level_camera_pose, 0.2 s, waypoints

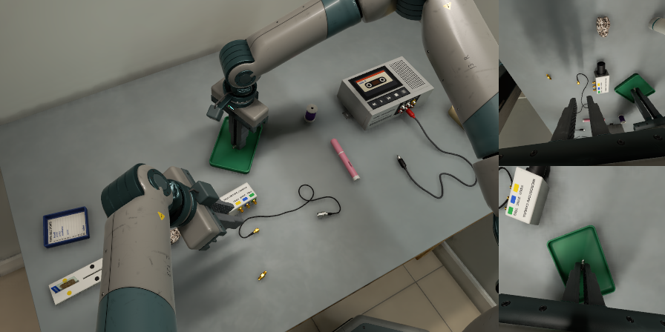R 0 800 552, -1 100 0, -73 0 68, 8. L -11 679 301, 45 85 29, -53 0 85, 22. Camera 1596, 3 86 52, 100 -3 0
R500700388499600500427500568008 L497670325545585529447500585022

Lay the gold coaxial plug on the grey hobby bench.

R500700388499600500427500568026 L497670325545585529447500585023
